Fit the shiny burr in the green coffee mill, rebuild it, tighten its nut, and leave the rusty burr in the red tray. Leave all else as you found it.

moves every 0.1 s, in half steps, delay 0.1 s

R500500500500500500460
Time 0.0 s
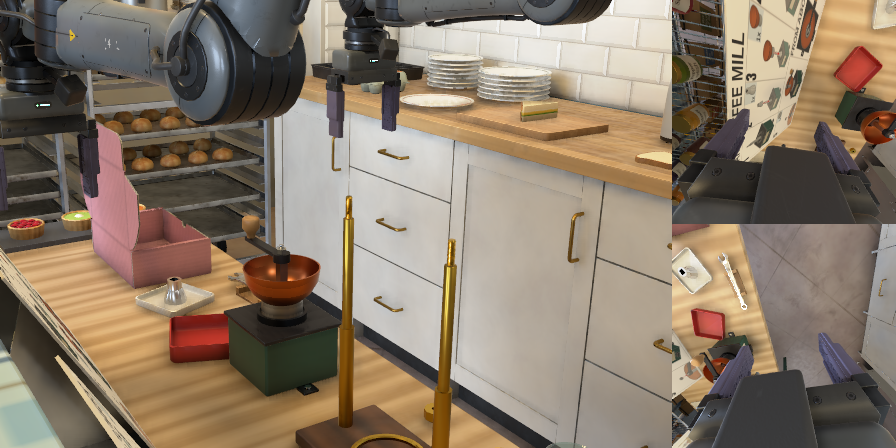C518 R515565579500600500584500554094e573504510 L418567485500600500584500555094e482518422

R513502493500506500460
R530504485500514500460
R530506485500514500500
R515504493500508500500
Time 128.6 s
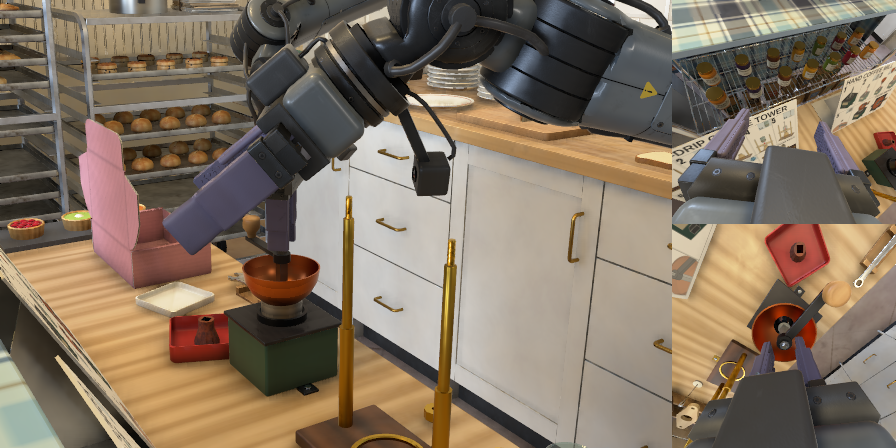C518 R486590515500600500516500599032e534499566 L479540385424564502502500600094e607532394

R514496566501518508500e534452545
R520520586505526513500e552452549
R517534596506530517500
R511542597506532519500
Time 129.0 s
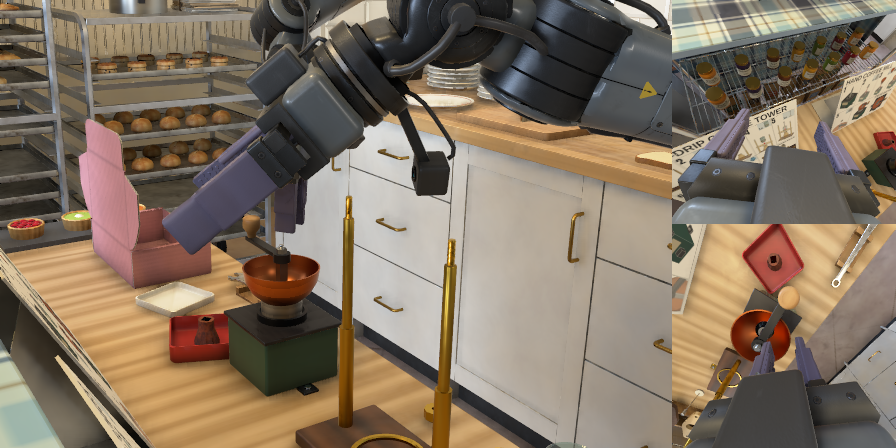C518 R489589528494600502528500596032e540489575 L479540385424564502502500600094e607532394

R499544598506532519500
R486546599508532519500
R473546596510532517500
R461546593511532515500
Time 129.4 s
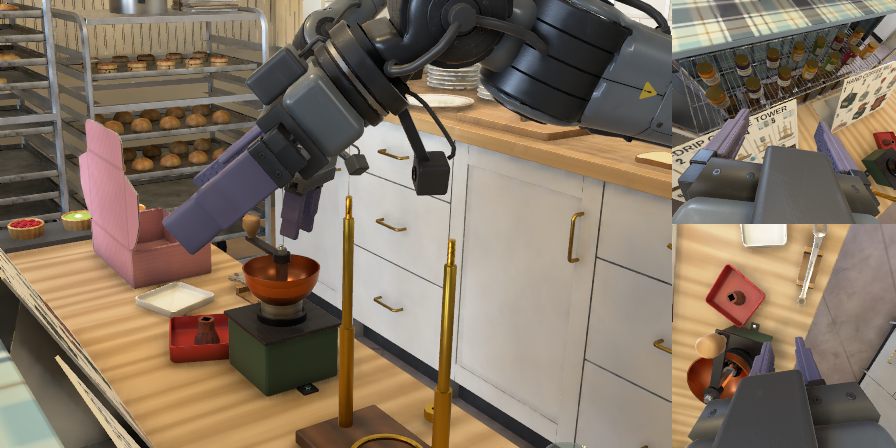C518 R489599550482598511551500586032e547483580 L479540385424564502502500600094e607532394

R450546586511532515500
R446548581513532515500
R447554573513530513500
R454558562513526511500
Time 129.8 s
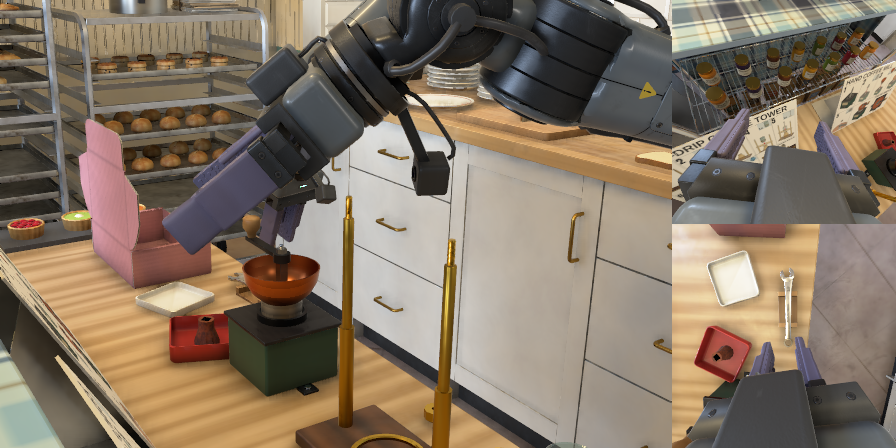C518 R479609569476594524570500571032e548491576 L479540385424564502502500600094e607532394

R470552537509516507500
R486540517504508502500
R495524506
hold
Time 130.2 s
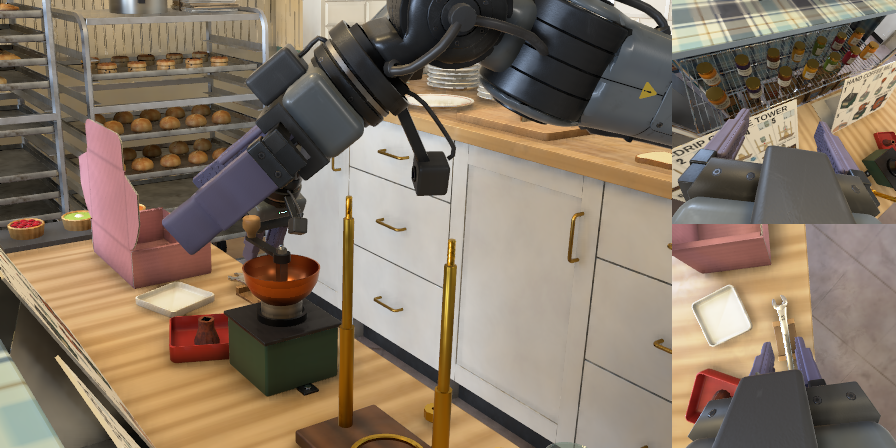C518 R472620579475591533579500561032e545503568 L479540385424564501502500600094e607532394

R498502498
hold
hold
hold
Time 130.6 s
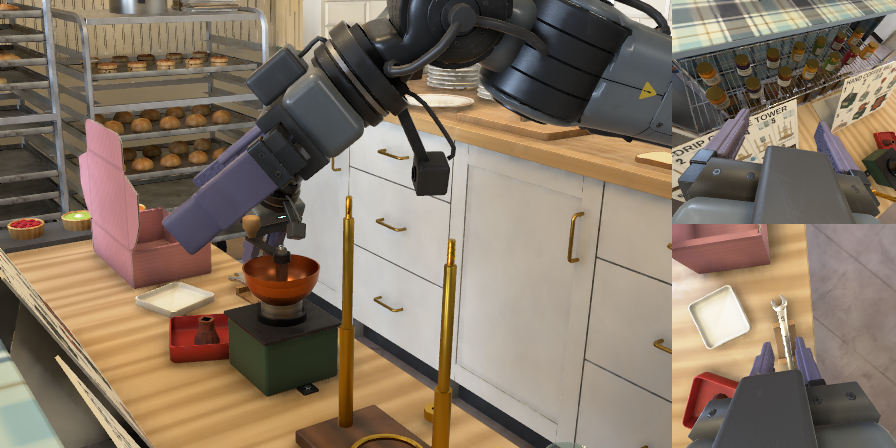C518 R472621579475591533579500561032e544504567 L479540385424564502502500600094e607532394

R502516500
R502534500500500502500
R502544498
R504544498
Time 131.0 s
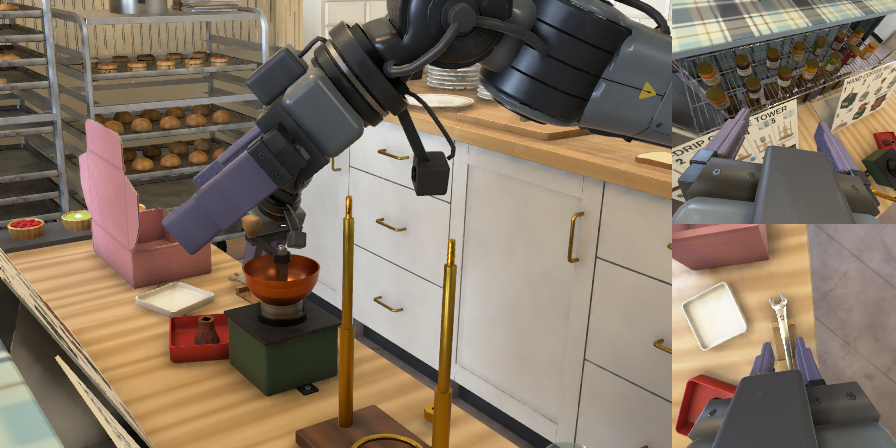C518 R472626579474591533579500561032e544506564 L479540385424564502502500600094e607532394

R502538498
R500532500
R500526500
R500518500
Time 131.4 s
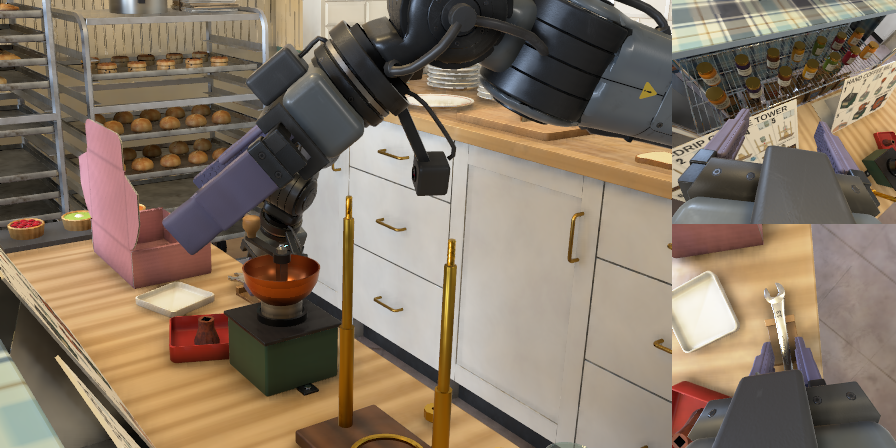C518 R472634579474591533579500561032e541512557 L479540385424564501502500600094e607532394

R500508500
hold
hold
R500500500502502500468
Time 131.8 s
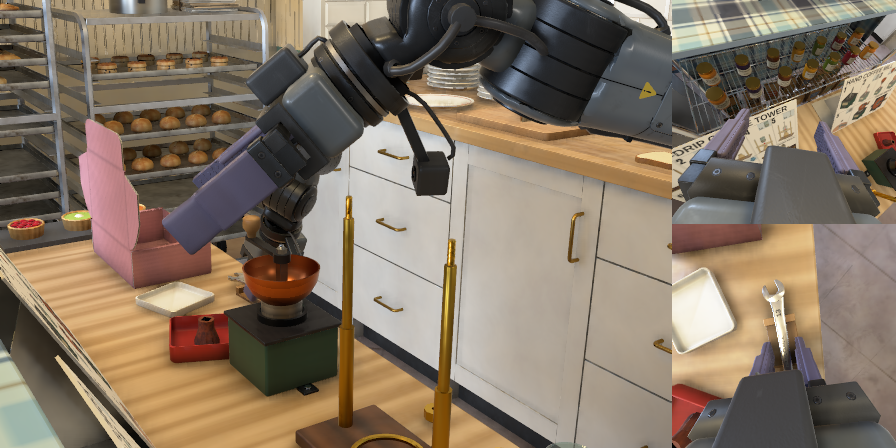C518 R472636579474591533579500561032e540513555 L479540385424564502502500600094e607532394

hold
R500500500500500500500
hold
hold
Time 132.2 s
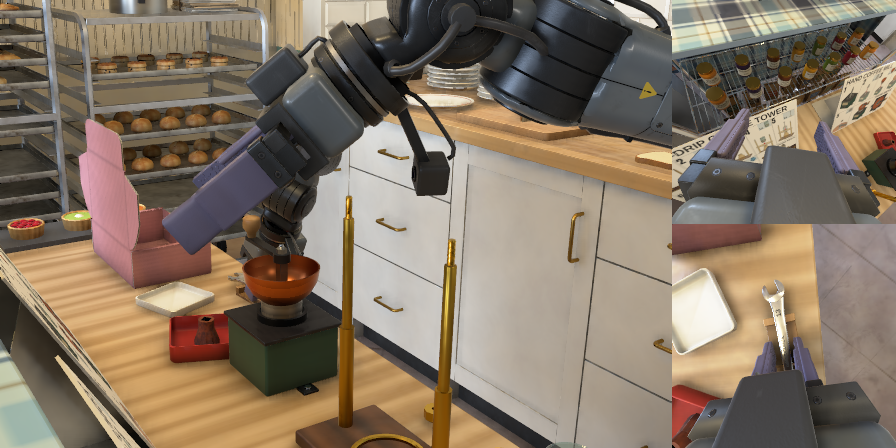C518 R472636579474590534580500561021e540513555 L479540385424564502502500600094e607532394

hold
hold
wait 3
R500486500e502486516
R502468498500498500500e513472535
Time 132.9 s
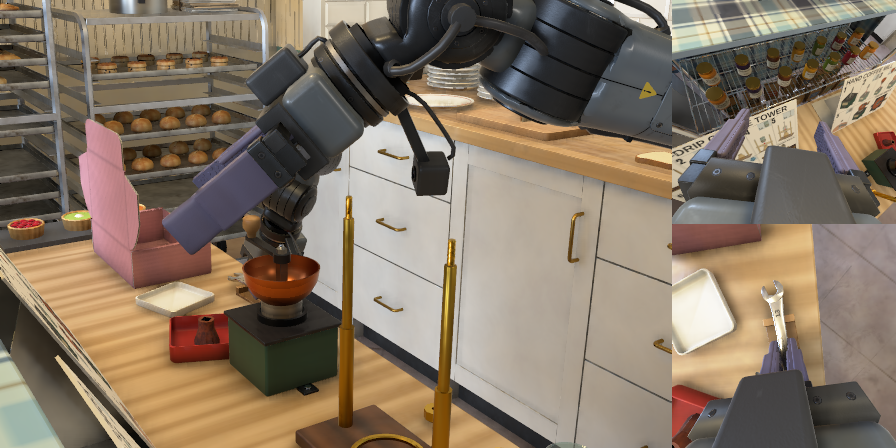C518 R472635579474591534580500561012e540513555 L479540385424564502502500600094e607532394

R515444495500484500500e532452563
R529430487500468500500e544428581
R548428477500452500500e542410584
R562434466500440500500
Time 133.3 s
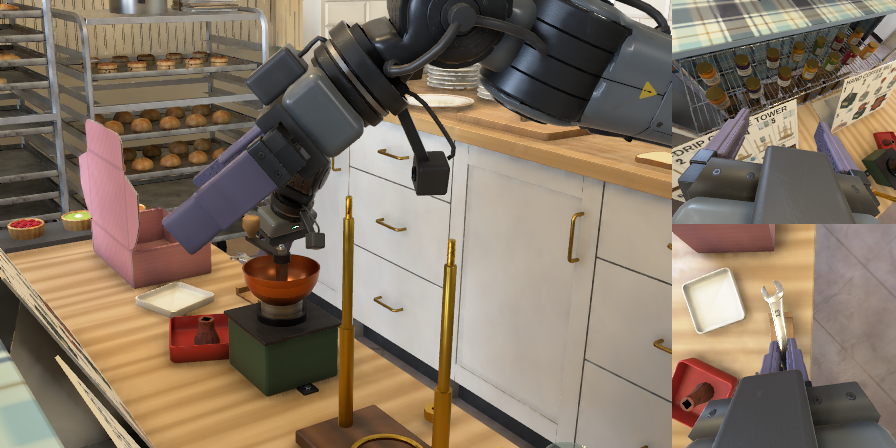C518 R477623577469590530568500573012e546503567 L479540385424564502502500600094e607532394

R571440457498434500500
R571440453498434500500
R564440446500434500500
R556440437500434500500
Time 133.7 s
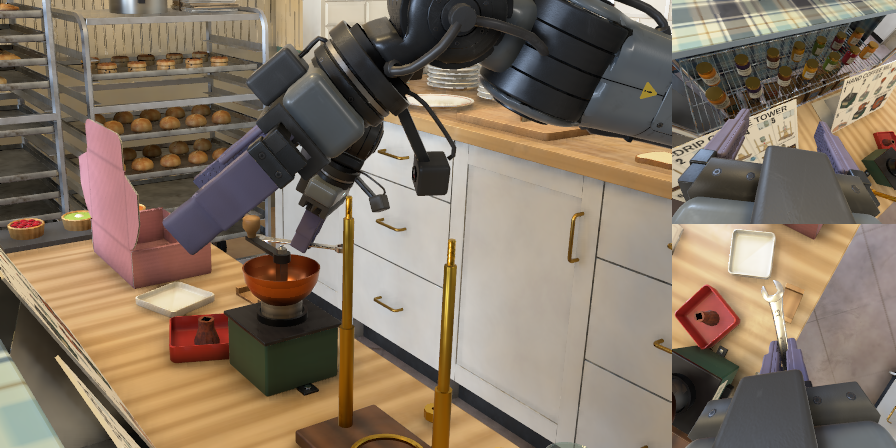C518 R492609567459591511526500596012e551481582 L479540385424564502502500600094e607532394

R545440426500434500500
R536440419500432500500
R526442414498432500500
R518446413498436500500
